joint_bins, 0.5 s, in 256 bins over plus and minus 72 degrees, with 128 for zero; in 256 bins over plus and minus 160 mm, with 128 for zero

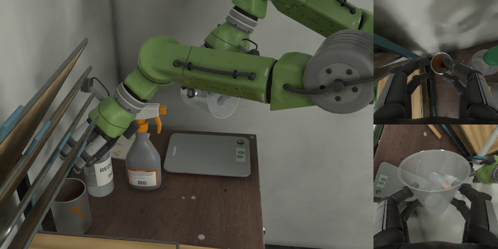R joints -7 -35 73 80 43 -110 11, 511 -113 257, 43 18 -88, 73 51 46, 65, tips 18 -41 146, 18 40 147, -18 36 146, -18 -37 146. L joints -22 25 37 25 131 66 -92, 742 41 180, 64 19 -74, -15 -92 -37, 29, tips 18 23 147, 18 -22 147, -18 -22 147, -18 22 147. Torso joints 832. Camera 468 644 659, 9 -84 -54, -99 -10 0

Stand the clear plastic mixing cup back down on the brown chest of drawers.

131 129 132 115 141 129 157 102 128 128 128 128 128 128 128 128 128 128 128 128 126 128 138 129 122 143 122 59 128 128 128 128 128 128 128 128 128 128 128 128 128
